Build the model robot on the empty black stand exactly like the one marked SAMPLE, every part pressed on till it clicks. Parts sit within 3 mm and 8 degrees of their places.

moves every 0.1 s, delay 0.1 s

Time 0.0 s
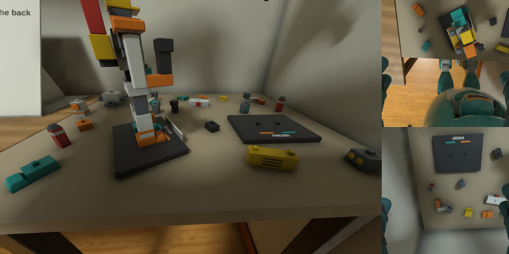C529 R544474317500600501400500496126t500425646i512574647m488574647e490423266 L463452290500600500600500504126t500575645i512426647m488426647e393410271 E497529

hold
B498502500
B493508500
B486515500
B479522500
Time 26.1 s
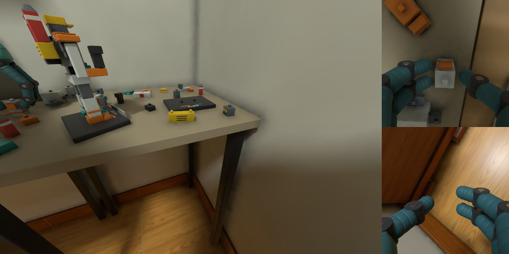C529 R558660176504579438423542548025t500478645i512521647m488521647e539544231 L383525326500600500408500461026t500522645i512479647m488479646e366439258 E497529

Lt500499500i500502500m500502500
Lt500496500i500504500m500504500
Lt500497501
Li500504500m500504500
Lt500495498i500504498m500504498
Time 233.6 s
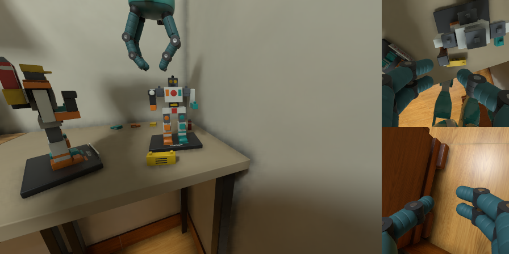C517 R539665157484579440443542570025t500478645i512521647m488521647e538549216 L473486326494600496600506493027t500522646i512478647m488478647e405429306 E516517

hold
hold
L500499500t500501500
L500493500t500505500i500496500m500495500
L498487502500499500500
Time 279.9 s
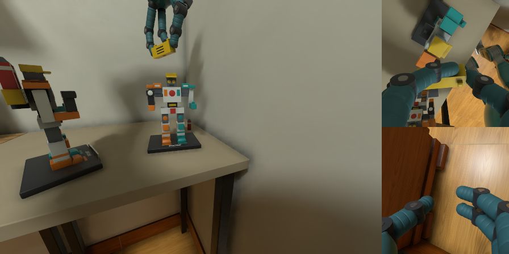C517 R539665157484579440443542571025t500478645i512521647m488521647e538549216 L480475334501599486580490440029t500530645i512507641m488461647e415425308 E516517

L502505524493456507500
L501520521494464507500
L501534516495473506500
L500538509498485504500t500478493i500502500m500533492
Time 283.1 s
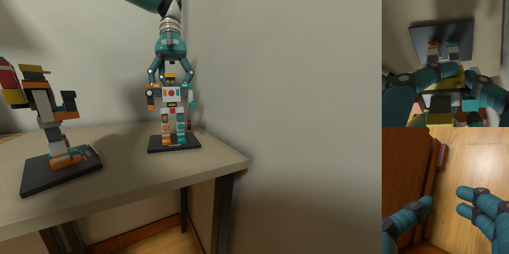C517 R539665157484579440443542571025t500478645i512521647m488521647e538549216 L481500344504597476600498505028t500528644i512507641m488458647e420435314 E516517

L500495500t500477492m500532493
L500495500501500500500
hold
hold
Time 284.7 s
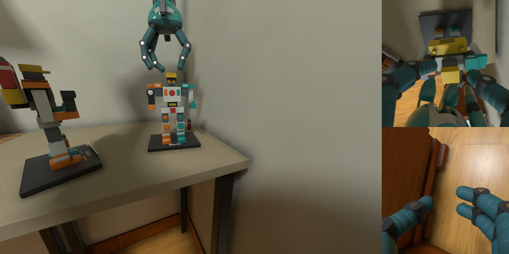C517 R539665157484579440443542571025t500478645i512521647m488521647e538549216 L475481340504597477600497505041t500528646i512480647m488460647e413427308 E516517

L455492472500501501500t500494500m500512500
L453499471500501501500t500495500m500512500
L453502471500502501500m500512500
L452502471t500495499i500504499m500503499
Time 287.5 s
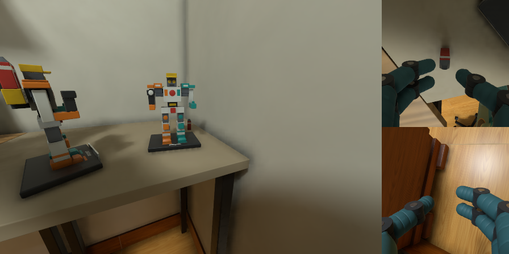C517 R539665157484579440443542571025t500478645i512521647m488521647e538549216 L398524291500598479600499497024t500521645i512480647m488480647e360445243 E516517

L500514500
L500509500
L500505500
hold
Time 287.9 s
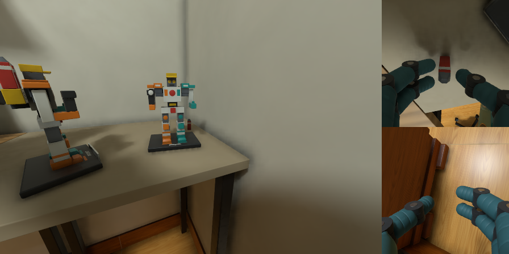C517 R539665157484579440443542571025t500478645i512521647m488521647e538549216 L398529291500598478600499497024t500521645i512480647m488480647e360445245 E516517

hold
Lt500496500i500505500m500504500
Lt500495500m500505500
Lt500495500i500506500m500505500
Lt500495500i500506500m500505500
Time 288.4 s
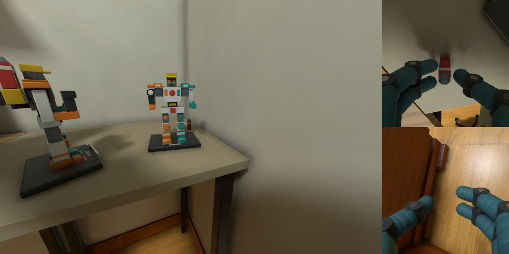C517 R539665157484579440443542571025t500478645i512521647m488521647e538549216 L398529291500598479600499497017t500518645i512484647m488483647e360445245 E516517

Lt500495500i500506500m500505500
Lt500495500m500505500
Lt500498499i500502499m500501499
Lt500495497i500504497m500503498
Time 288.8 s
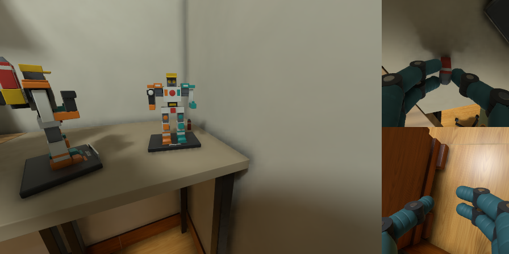C517 R539665157484579440443542571025t500478645i512521647m488521647e538549216 L398529291500598479600499497009t500514646i512488647m488487647e360445245 E516517

Lt500493497i500506497m500504498
Lt500494497
Lt500493497m500505498
hold
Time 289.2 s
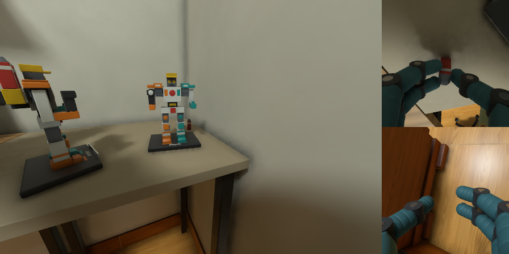C517 R539665157484579440443542571025t500478645i512521647m488521647e538549216 L398529291500598479600499497008t500513645i512488646m488487646e360445245 E516517

Lt500494498
L500498500i500506498m500505499
L500491500t500496499i500505499m500503499
L500482500
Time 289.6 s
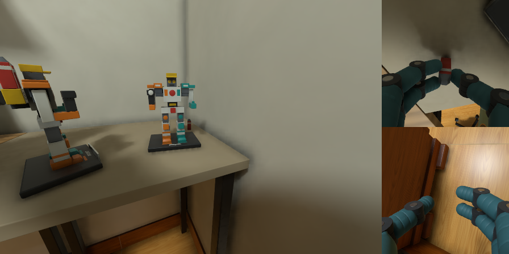C517 R539665157484579440443542571025t500478645i512521647m488521647e538549216 L398527291500598479600499497008t500513645i512488647m488487646e360445244 E516517

L501470500e499503490
L500458500i500504498e499504489
L500448499e499503491
L500443499t500494498i500505498e499502495
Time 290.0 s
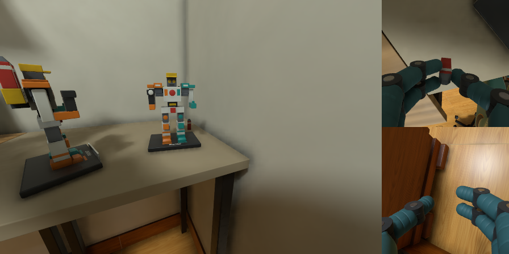C517 R539665157484579440443542571025t500478645i512521647m488521647e538549216 L398509291500598479600500497009t500514645i512488647m488487646e360446239 E516517

L501442501m500504499e501497504
L503443504499499500500t500493497i500506498
L513451516499498500500
L523462530499497500500
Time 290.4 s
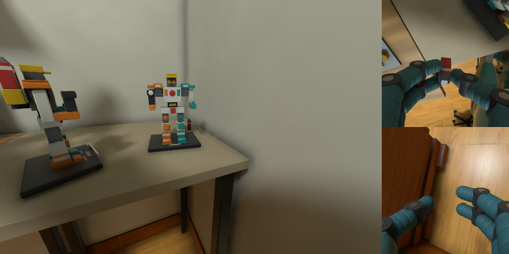C517 R539665157484579440443542571025t500478645i512521647m488521647e538549216 L400485294500598480600500499008t500513645i512488647m488487646e360444245 E516517

L530478541499496501500m500505498
L534491547499495501500
L536498548500495501500
L538501547500495501500
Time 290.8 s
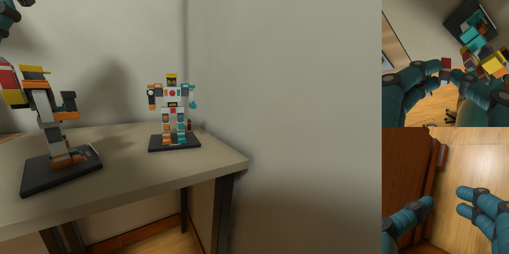C517 R539665157484579440443542571025t500478645i512521647m488521647e538549216 L412479311500598478600501505008t500513645i512488647m488487646e364442265 E516517

L541502542500495501500
L545502539501495501500e533500549
L550501533501495501500e535498543
L554500526501495501500
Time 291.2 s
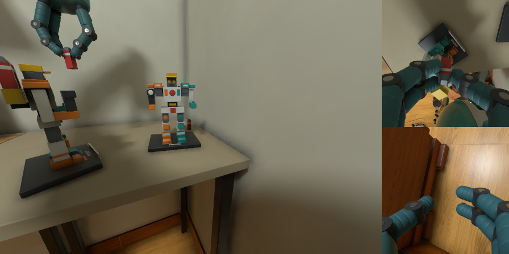C517 R539665157484579440443542570025t500478645i512521647m488521647e538549216 L433479331500598478599503513008t500513645i512488647m488487646e381441293 E516517

L556501520500495500500
L557501516501495500500t500495498m500504499
L557501514501495501500t500496499i500505498m500503499
L554502512500496501500
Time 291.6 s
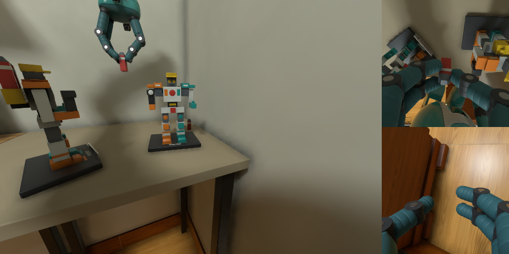C517 R539665157484579440443542570025t500478645i512521647m488521647e538549216 L458480338500598479598504521008t500513645i512488647m488487646e400442308 E516517

L547506510500497500500e538499518
L536510508501498500500t500495498e529500512
L521514504e515504507
L510515502
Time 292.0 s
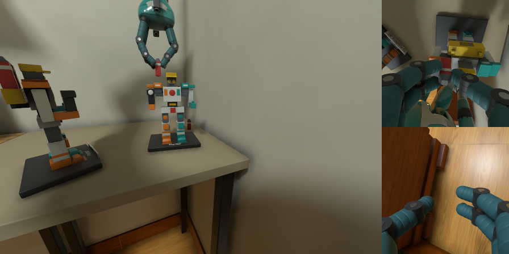C517 R539665157484579440443542571025t500478645i512521647m488521647e538549216 L475484342500598479597505523008t500513645i512488647m488487646e413442315 E516517

L502510501
hold
L500500500
hold
hold
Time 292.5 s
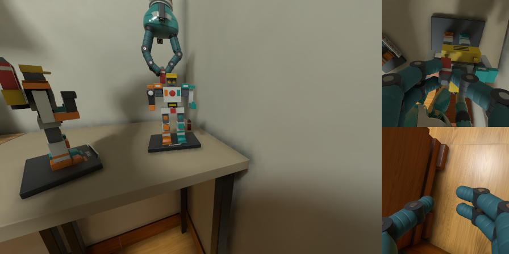C517 R539665157484579440443542571025t500478645i512521647m488521647e538549216 L475487342500598479597505523008t500513645i512488647m488487646e413444315 E516517

L499502500
L499504501500499499500
L500506501
L500506500
L500506500
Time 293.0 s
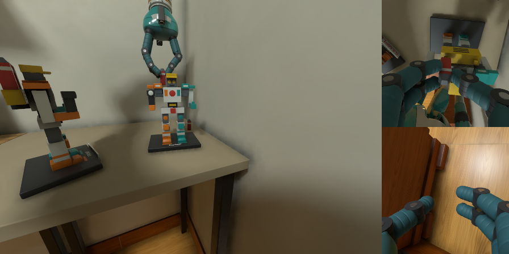C517 R539665157484579440443542571025t500478645i512521647m488521647e538549216 L475489342501598479597504524008t500513645i512488647m488487646e413445315 E516517

L500505500
L500503500
hold
Lt500494498m500504498
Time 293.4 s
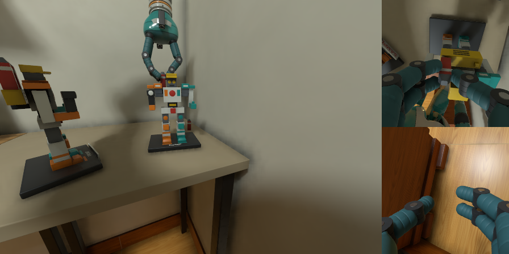C517 R539665157484579440443542571025t500478645i512521647m488521647e538549216 L475490342501598479597504524008t500513645i512488646m488487646e412445315 E516517

Li500506498m500505498
Lt500492497i500507498m500506498
Lt500488495i500511496m500509497
L500501500500499500500t500487494
L498506501498498497500m500510496
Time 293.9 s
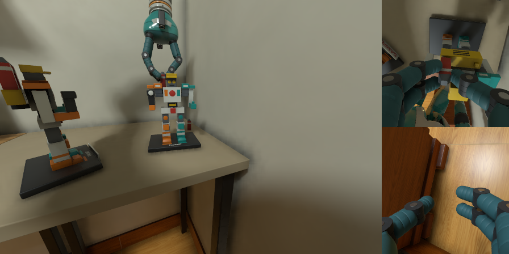C517 R539665157484579440443542571025t500478645i512521647m488521647e538549216 L475490342501598479597504525007t500513645i512489646m488488646e412445315 E516517

L496511503496499495500
L496512503496500496500
L498511501497500498500
hold
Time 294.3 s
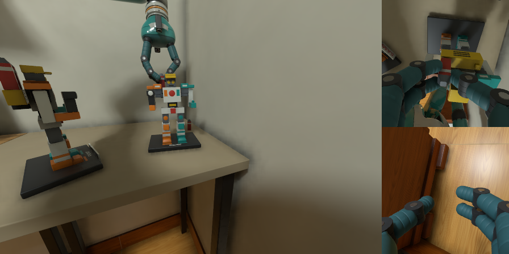C517 R539665157484579440443542571025t500478645i512521647m488521647e538549216 L474492343507597475597499526006t500512644i512489646m488488646e410447315 E516517

L500508499
L502502498502500503500
L504497497504500505500
L504497497503500504500
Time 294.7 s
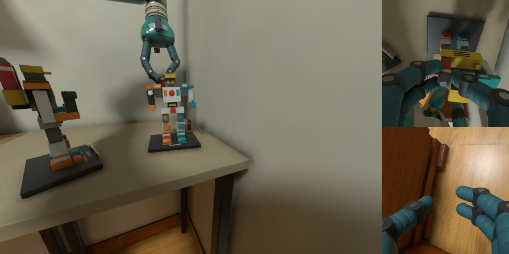C517 R539665157484579440443542570025t500478645i512521647m488521647e538549216 L475491343505597477597501526006t500512644i512489646m488488646e411446315 E516517

hold
Lt500492497i500508497m500506498
hold
hold
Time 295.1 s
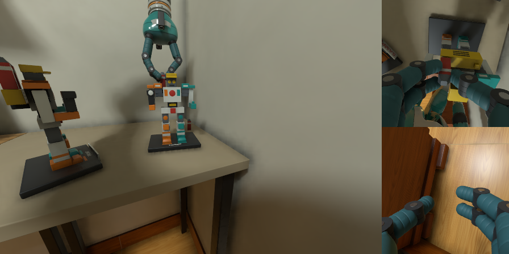C517 R539665157484579440443542571025t500478645i512521647m488521647e538549216 L475491342503598479597503526007t500513645i512488646m488488646e412446315 E516517

L500497500
L501495500500500501500
Li500509497
Lt500489496m500508497
Lt500488495i500511496m500509497
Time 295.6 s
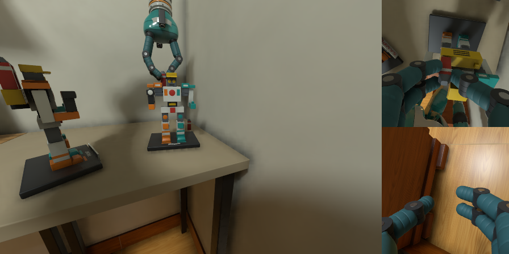C517 R539665157484579440443542571025t500478645i512521647m488521647e538549216 L476490342502598479597504526007t500513645i512489646m488488646e412445315 E516517

Lt500487494m500509496
Lt500490496i500509497m500507497
L500501500t500497499i500503499m500502499
L500503500t500501500i500499500m500499500
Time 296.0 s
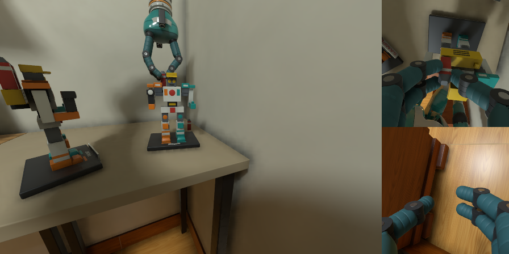C517 R539665157484579440443542571025t500478645i512521647m488521647e538549216 L476490342502598479596504526007t500513645i512489647m488488647e412445315 E516517

Lt500502500i500498500m500498500
L500500499t500504500i500497500m500497500
L501494499t500505500i500496500m500496500
L501486500500499500500t500506500i500493499m500494500
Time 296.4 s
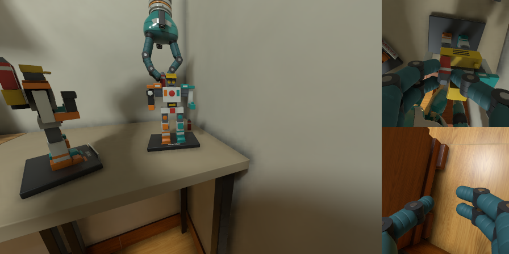C517 R539665157484579440443542570025t500478645i512521647m488521647e538549215 L475490342502598479597504526013t500516645i512485647m488485647e412445315 E516517

L504477505501494501500
L508474511502486503500i500496500
L515489520503473506500i500499500
L521508530505460508500e529494505
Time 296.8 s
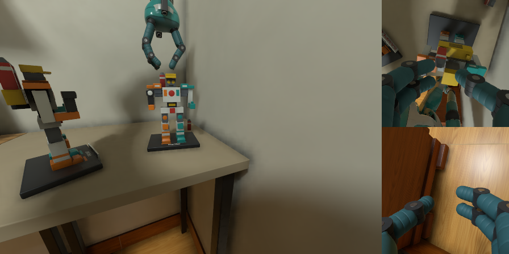C517 R539665157484579440443542571025t500478645i512521647m488521647e538549216 L478481346502598481591506541024t500521645i512479646m488480647e419441316 E516517

L524520533506455507500
L523525532507454506500
L520530529507454505500
L517534525507455504500
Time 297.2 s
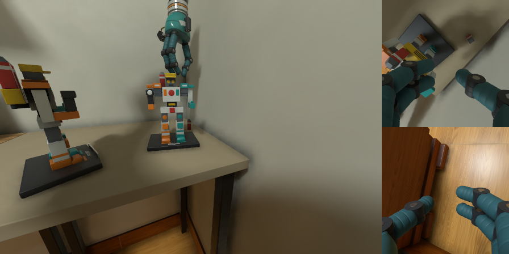C517 R539665157484579440443542571025t500478645i512521647m488521647e538549216 L488490360501600491544508590024t500521645i512479646m488480647e432442318 E516517

L513541518506463502500
L508545511505474501500
L503544505503486501500
L501538501
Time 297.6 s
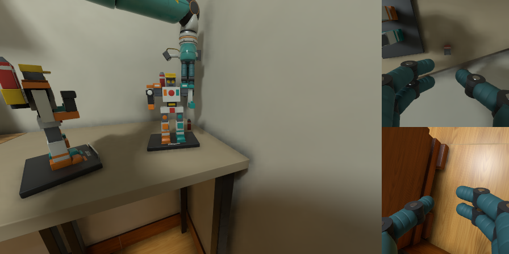C517 R539665157484579440443542571025t500478645i512521647m488521647e538549216 L493508367500600499496501600024t500521645i512479646m488480647e435450320 E516517

L500528500
L500518500
L500510500
hold
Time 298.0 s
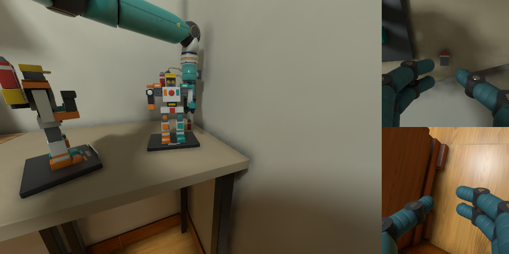C517 R539665157484579440443542571025t500478645i512521647m488521647e538549216 L493519367499600499495501600024t500521645i512479646m488480647e435455321 E516517

hold
hold
L500507500
L500515500
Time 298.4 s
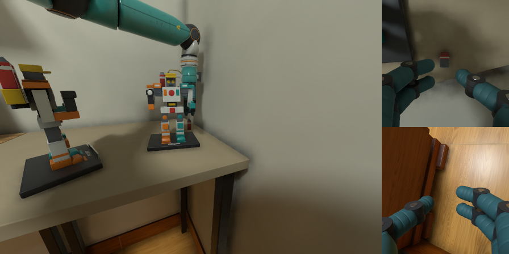C517 R539665157484579440443542571025t500478645i512521647m488521647e538549216 L493520367500600500495500600024t500521645i512479646m488480647e435455321 E516517

L500519499
L500518500
L500514500
L500509500
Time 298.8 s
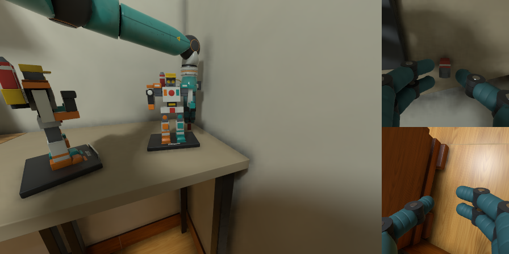C517 R539665157484579440443542570025t500478645i512521647m488521647e538549216 L493528367499600499495501600024t500521645i512479646m488480647e435459322 E516517

L500505500
hold
hold
Lt500496500i500504500m500505500
hold
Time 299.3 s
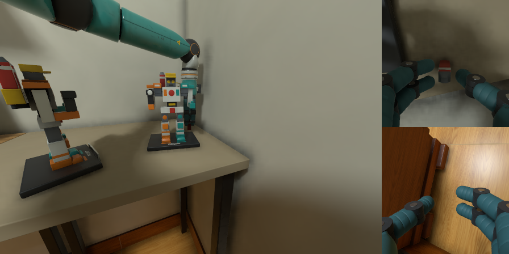C517 R539665157484579440443542571025t500478645i512521647m488521647e538549216 L493529367500600499495501600024t500521645i512479646m488480647e435460322 E516517

Lt500495500i500505500m500505500
Lt500495500i500505500m500506500
Lt500496500i500505500m500505500
Lt500496500i500505500m500505500
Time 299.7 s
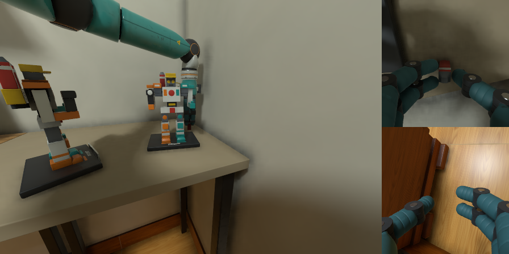C517 R539665157484579440443542571025t500478645i512521647m488521647e538549216 L493529367500600499495501600012t500515645i512485646m488486647e435460322 E516517

Lt500501500i500505500m500501499
Lt500497499i500501499m500503499
Lt500494497i500503498m500505497
Lt500493497m500505498
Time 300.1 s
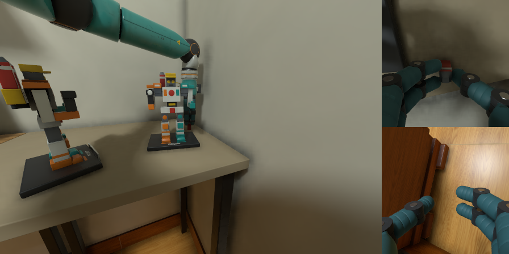C517 R539665157484579440443542571025t500478645i512521647m488521647e538549216 L493529367500600499495501600010t500515646i512487647m488488647e435460322 E516517

hold
Lt500494498
Li500504499
hold
hold
